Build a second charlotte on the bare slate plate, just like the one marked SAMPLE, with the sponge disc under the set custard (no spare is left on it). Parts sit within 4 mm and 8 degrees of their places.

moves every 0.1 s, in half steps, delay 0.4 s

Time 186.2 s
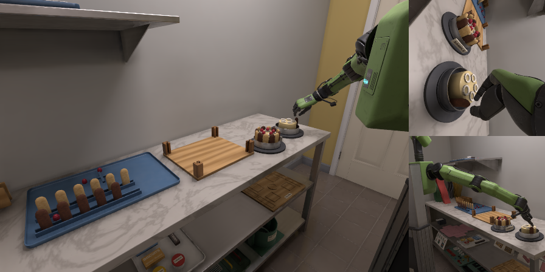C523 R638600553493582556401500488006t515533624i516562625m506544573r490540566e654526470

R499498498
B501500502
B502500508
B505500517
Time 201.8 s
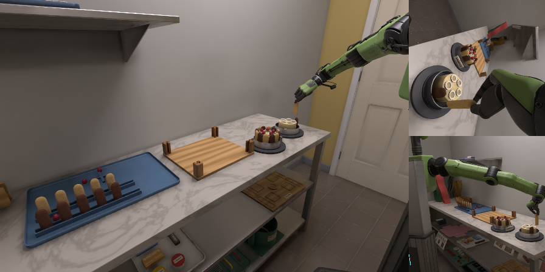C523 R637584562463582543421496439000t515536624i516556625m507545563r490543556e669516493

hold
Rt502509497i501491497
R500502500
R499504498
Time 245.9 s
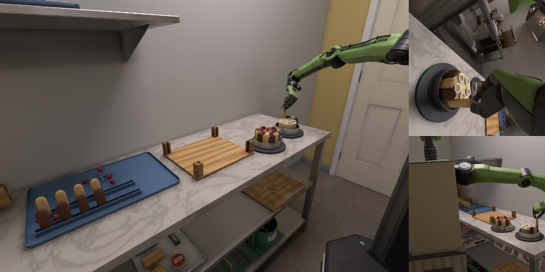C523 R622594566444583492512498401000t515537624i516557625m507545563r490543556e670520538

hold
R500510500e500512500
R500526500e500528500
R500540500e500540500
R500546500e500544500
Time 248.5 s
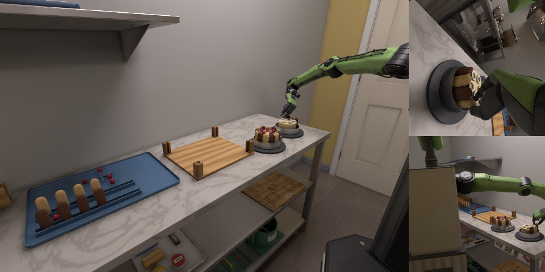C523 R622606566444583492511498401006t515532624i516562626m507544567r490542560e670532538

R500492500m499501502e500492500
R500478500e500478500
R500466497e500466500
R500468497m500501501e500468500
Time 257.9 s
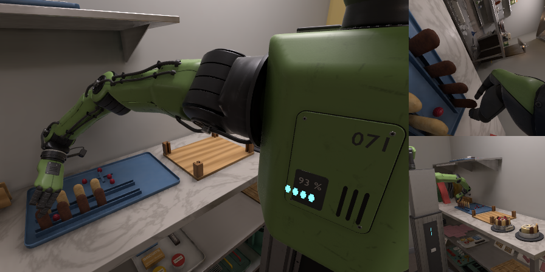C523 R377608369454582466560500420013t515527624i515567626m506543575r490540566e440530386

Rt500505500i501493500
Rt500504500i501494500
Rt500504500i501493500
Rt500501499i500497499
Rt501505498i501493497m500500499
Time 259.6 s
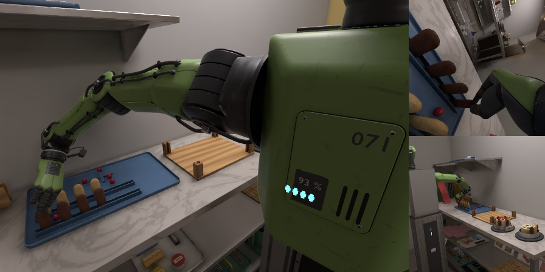C523 R377608369454582465560500420000t515535624i516556625m506544568r490540559e440530386

R502446499e499452498
R503452500i501491497m500501498r500501499e500454500
R504454499e500456500
R504454499e500454500
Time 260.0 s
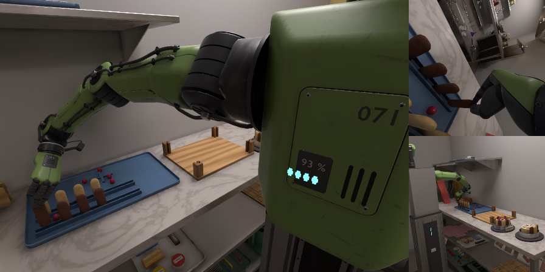C523 R377600369454582465560500420000t515535624i517556625m506544565r490542557e440524386

R503454498e500454500
R503460498e501456502
R502472499e501466502
hold
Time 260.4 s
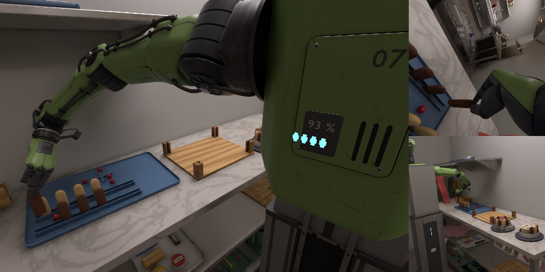C523 R377590369455582465561499420000t515536624i516556625m506545563r490543555e440514386

hold
R500500500
hold
hold
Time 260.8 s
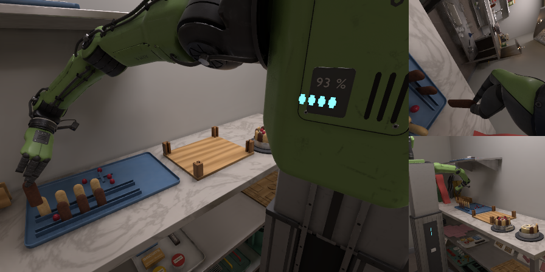C523 R377583369454582466560500420000t515536624i516556625m506545563r490543555e440505386

B500500497
B500500485
B500500467
R502500503 B500500453
R502500506 B500500450
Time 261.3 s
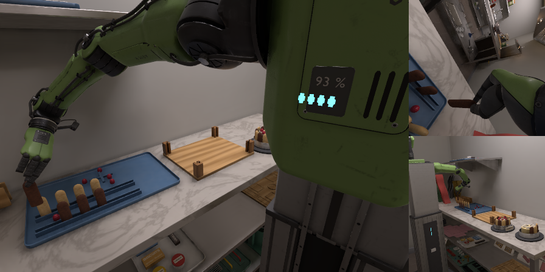C523 R377583369454582466560500420000t515536624i516556625m506545563r490543555e440505386

R504500505 B500500459
R502498499 B500500478
R498498494 B499500494
R495498491 B495500502
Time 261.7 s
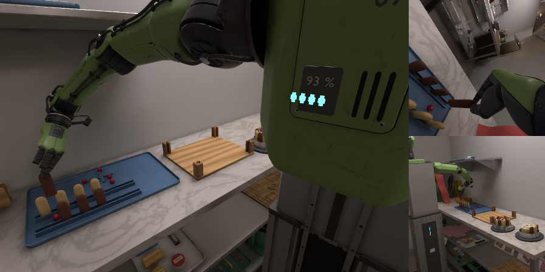C523 R382583382452582470553500415000t515536624i516556625m506545563r490543555e446505394

B490500501
R504498502500500500500 B485500500
B481500499
B477500499
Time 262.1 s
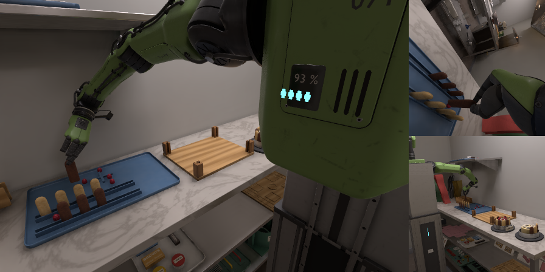C523 R389583396449582473546500411000t515536624i516556625m506545563r490543555e453505403

R500500500 B472500499
B468500498
B464500498
B459500497
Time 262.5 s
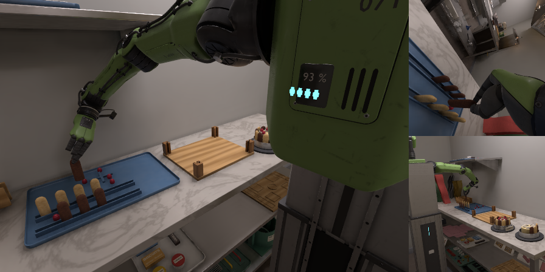C523 R393583399449582473547500412000t515536624i516556625m506545563r490543555e457505406

B455500497
B452500497
B449500497
B445500496
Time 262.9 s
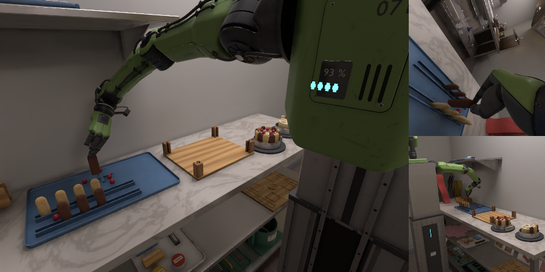C523 R403583409449582474546500411000t515536624i516556625m506545563r490543555e468505415

B441500496
B438500496
R503498500 B436500496
B434500496
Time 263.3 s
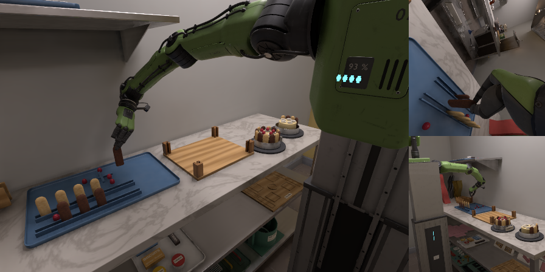C523 R419583423449582474545500411000t515536624i516556625m506545563r490543555e484505429

B432500496
B429500495
B427501495
B426501495
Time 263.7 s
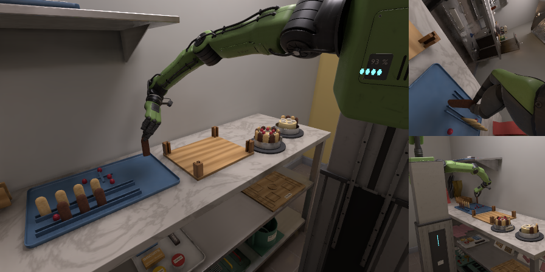C523 R441583441449582475544500410000t515536624i516556625m506545563r490543555e506505446

B425500496
B424500497
B424500495
B423501495
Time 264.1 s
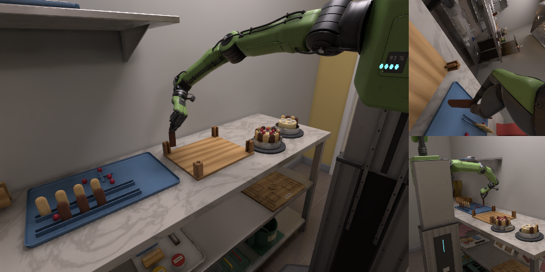C523 R465583462448582476543500410000t515536624i516556625m506545563r490543555e531505466

B423501495
B423500496
B424500497
B425500496
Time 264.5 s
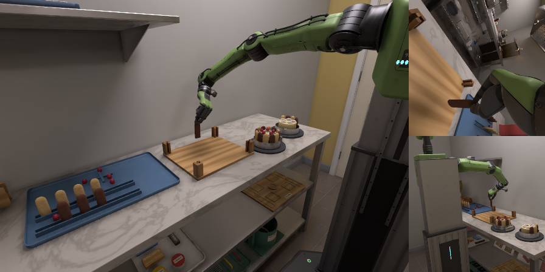C523 R492583484448582476542500409000t515536624i516556625m506545563r490543555e557505487

B427500495
B428500495
B430501495
B431501495
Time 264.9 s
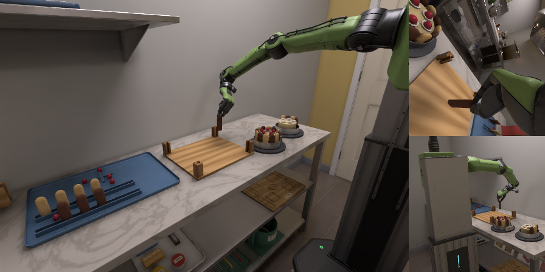C523 R520583505448582477541500409000t515536624i516556625m506545563r490543555e585505508

B433500497
B436500498
B439500497
B442500496
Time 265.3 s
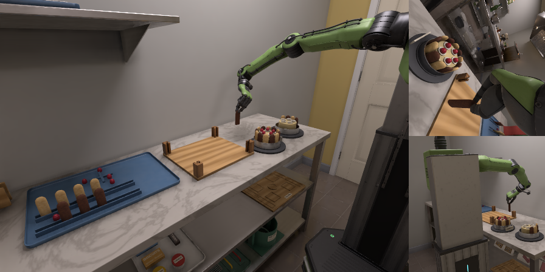C523 R546583526447582478539500408000t515536624i516556625m506545563r490543555e611505528

B445500496
B448500496
B452500497
B456500497
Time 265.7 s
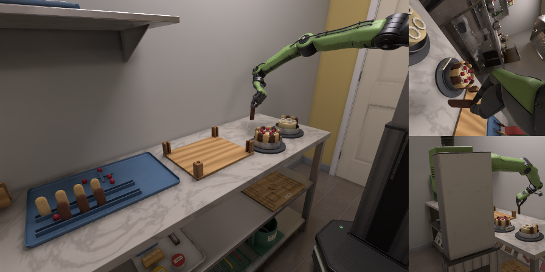C523 R570583544447582478539500408000t515536624i516556625m506545563r490543555e635505545

B460500497
B464500498
B468500498
B472500498
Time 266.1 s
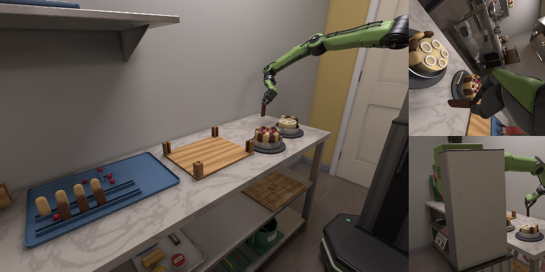C523 R589583558447582479538500407000t515536624i516556625m506545563r490543555e654505558

B476500498
B481500499
B486500499
B491500500
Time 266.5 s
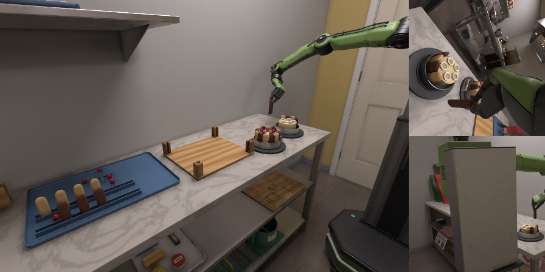C523 R603583568447582479537500407000t515536624i516556625m506545563r490543555e668505568

B495500500
hold
hold
R500500497500498500500
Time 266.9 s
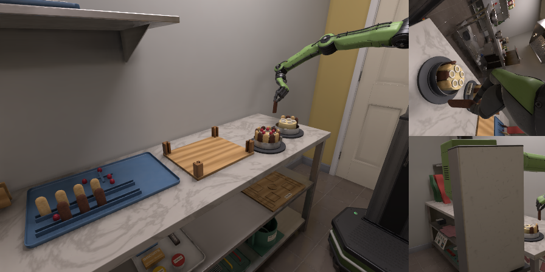C523 R611583573447582479537500407000t515536624i516556625m506545563r490543555e675505573

R503498488501492502500
R505498478503482500500
R509498470503474500500
R508498465504472502500
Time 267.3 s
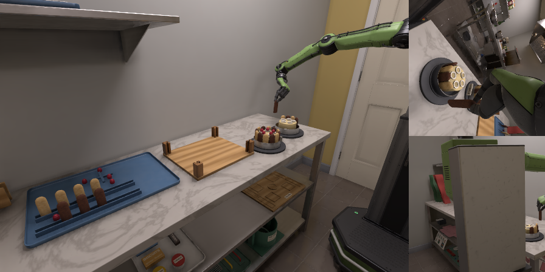C523 R611583574447582479537500407000t515536624i516556625m506545563r490543555e676505574

R506498472503478500500
R505498483503486500500
R505500493500492500500
R503498498
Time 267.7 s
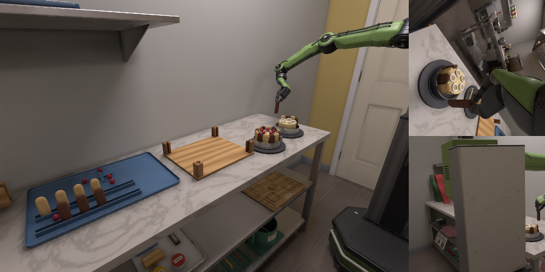C523 R613583570449582474547502412000t515536624i516556625m506545563r490543555e674503572

hold
hold
R499500498
R499510498e500510500
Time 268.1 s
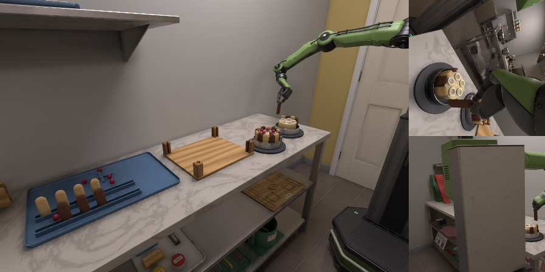C523 R614583565452582470557504418000t515536624i516556625m506545563r490543555e672500571

R500526500e500528500
R498542501e501542502
R498548501e501546502
R500546500e500546500
R500534500e500536500
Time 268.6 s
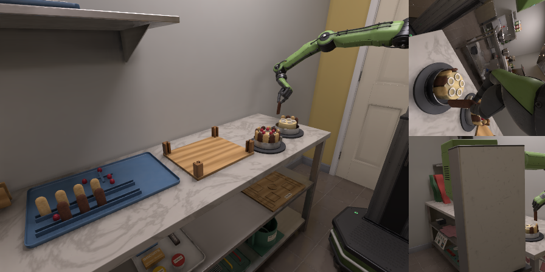C523 R614583565452582469558503418000t515536624i516556625m506545563r490543555e672501571

R500516500
hold
hold
hold
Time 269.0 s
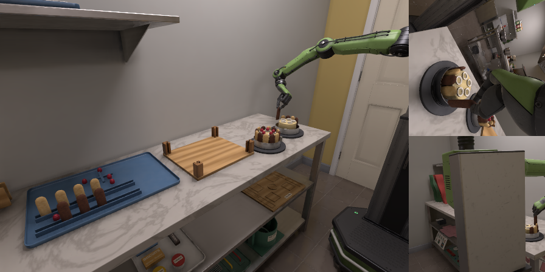C523 R614593565452582469558503418000t515536624i516556625m506545563r490543555e672511571

hold
R502498496499498498500
R507496492498496497500
R507494489496496498500
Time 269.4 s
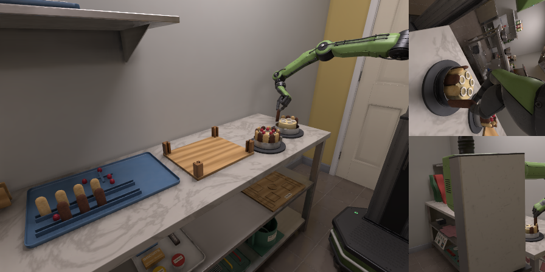C523 R614595565452582469558504418000t515536624i516556625m506545563r490543555e672513571

R505496491496498498500
R503498495
hold
hold
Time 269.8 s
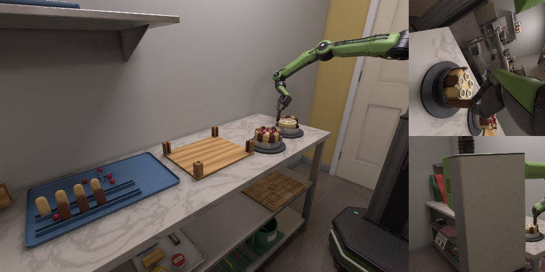C523 R615595564453582468559502419000t515536624i516556625m506545563r490543555e672513571

hold
R502510499e499510498
R502526499e499526498
R500540500e500538500
R498546501e499544498
R498540501e499544498
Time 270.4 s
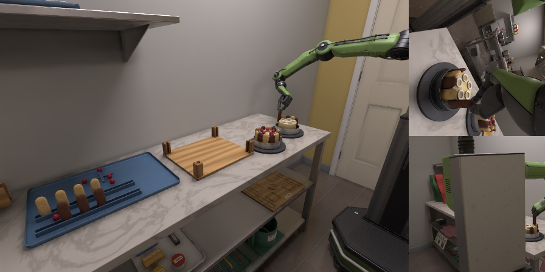C523 R615594563454582466559500420000t515536624i516556625m506545563r490543555e672513571

R500526500e499530498
R500508500500498500500e499512498
hold
R502498499
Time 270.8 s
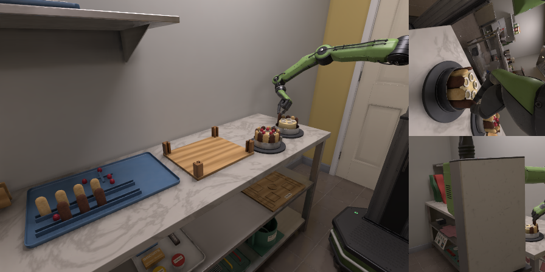C523 R615602563454582466559500419000t515536624i516556625m506545563r490543555e672520571

hold
hold
Rt501506498i501495498
Rt500501500i500499500
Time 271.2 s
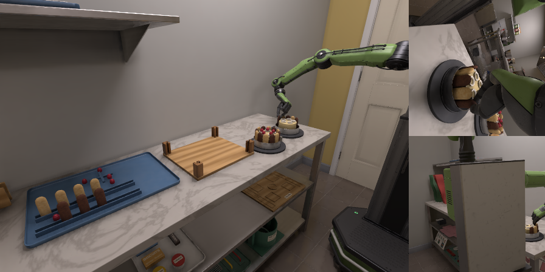C523 R615605563454582466560500420000t515536624i516556625m506545563r490543555e671524570

Rt500499500i500501500
Rt500497500i500502500
Rt500496500i499503500
hold
Rt500499500i499503500m500499503r500499503
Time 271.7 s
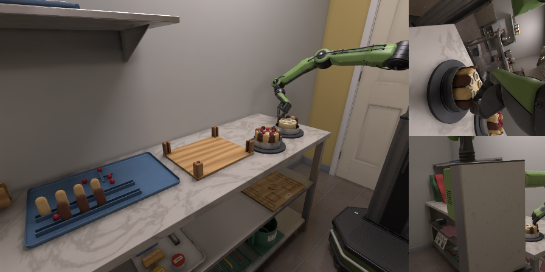C523 R615605563454582466560500420001t515535624i516557626m506545563r490543555e671524570

Rm500499504r500499505
Rm500499508r500499506
Ri500501500r500499505
Rm500500504r500499505
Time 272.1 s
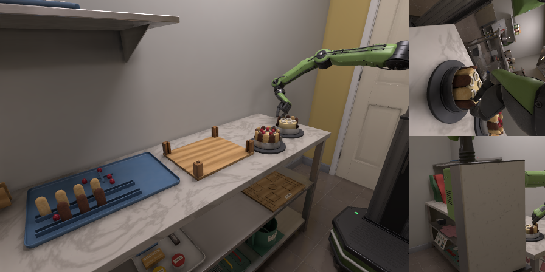C523 R615605563454582466560500420006t515531624i516560626m506545563r490543555e671524570

Rm500500502r500499504
Rm500500502r500499503
Rm500500502
Rm500500502
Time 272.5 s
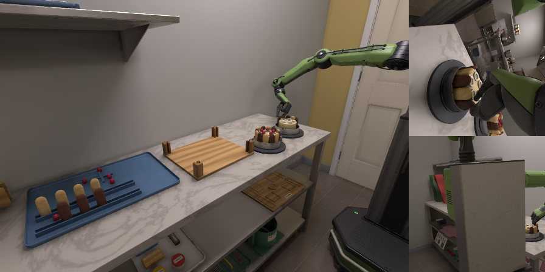C523 R615605563454582466560500420006t515532624i515562626m506543570r490541562e671524570

R500496500m500500502
R500484500e500484500
R500470497e500468500
R500466497e500464500
R502476499e500476500
Re500490500
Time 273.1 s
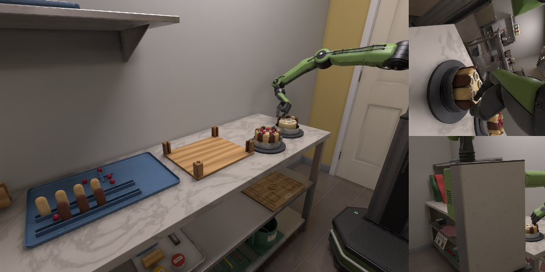C523 R615605563454582466560500420006t515532624i515562626m506543573r490540566e671524570

hold
hold
hold
R502498499
